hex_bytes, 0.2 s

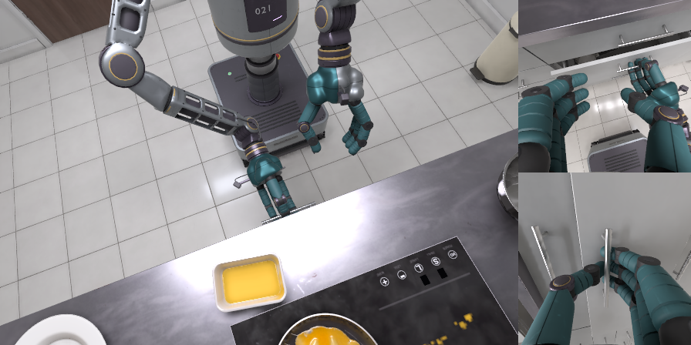R 0 1020 226, 39 21 -90, -9 98 19, 0, tips 0 -5 228, 37 3 231, 0 15 236, -37 6 232. L 148 827 409, 5 81 -59, -100 0 -8, 73, tips 0 52 232, 37 -49 234, 0 -49 235, -37 -49 234. Camera 1223, -9 93 36, 100 9 0

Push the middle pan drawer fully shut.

8047D88BD800800800FFF8008008008008008008008008008008008008007FF800800800800A2E800800800800800800800800800800800800
